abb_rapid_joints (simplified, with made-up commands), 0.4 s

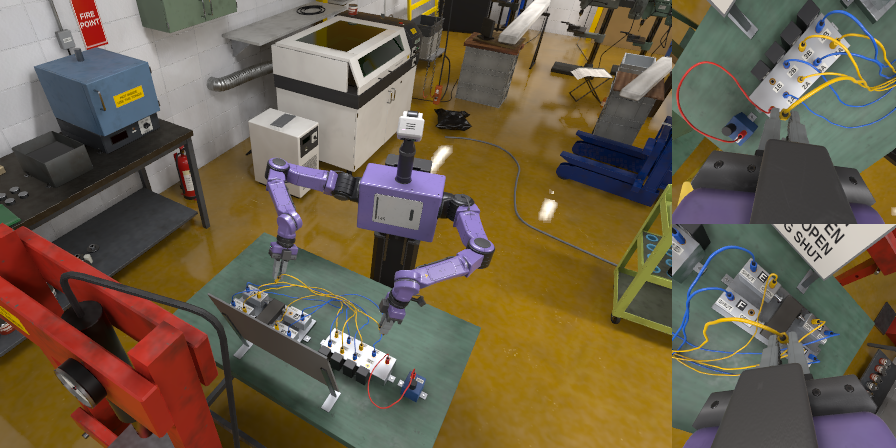R joints 147 73 38 115 -74 -80 26, 536 -367 1062, 48 -8 -88, 51 -79 35, 15. L joints 95 21 93 67 -57 -95 2, 639 57 1043, 18 -23 -96, -94 -32 -11, 15. Torso joints 763. Base. Camera 1549 125 2244, -74 -20 -64, -28 96 2
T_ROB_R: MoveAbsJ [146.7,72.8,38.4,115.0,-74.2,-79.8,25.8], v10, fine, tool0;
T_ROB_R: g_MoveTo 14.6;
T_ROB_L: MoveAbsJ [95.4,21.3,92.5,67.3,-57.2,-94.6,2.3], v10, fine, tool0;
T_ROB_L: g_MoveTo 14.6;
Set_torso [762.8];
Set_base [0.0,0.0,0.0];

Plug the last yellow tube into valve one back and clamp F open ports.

T_ROB_R: MoveAbsJ [140.4,67.1,38.0,116.2,-84.0,-63.3,47.2], v150, fine, tool0;
T_ROB_R: g_MoveTo 0.0;
T_ROB_L: MoveAbsJ [88.8,17.3,96.2,54.8,-60.1,-79.9,-9.1], v150, fine, tool0;
T_ROB_L: g_MoveTo 0.0;
Set_base [-0.1,0.0,0.0];
